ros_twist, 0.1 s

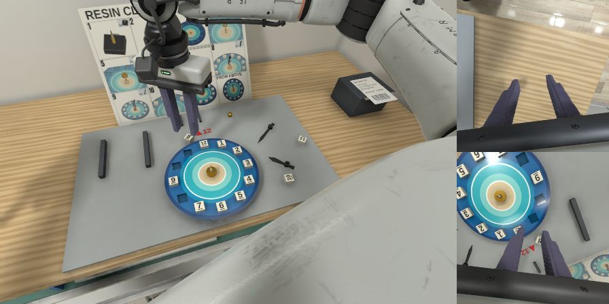R 487 -144 109, -1 0 -100, 76 65 -1, 32. L 505 316 127, 1 0 -100, -5 100 0, 50. Base. Head -32 52. Camera 134 -40 471, 52 -33 -79, -53 -85 0

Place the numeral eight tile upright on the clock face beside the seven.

right_twist: {linear: {x: 0.143, y: -0.051, z: -0.163}, angular: {x: 0.00, y: 0.03, z: -0.51}}
right_gripper: {position: 0.032}
left_twist: {linear: {x: 0.000, y: 0.000, z: 0.000}, angular: {x: 0.00, y: 0.00, z: 0.00}}
left_gripper: {position: 0.050}
cmd_vel: {linear: {x: 0.000, y: 0.000}, angular: {z: 0.00}}
head: {pan: 0.00, tilt: 0.00}
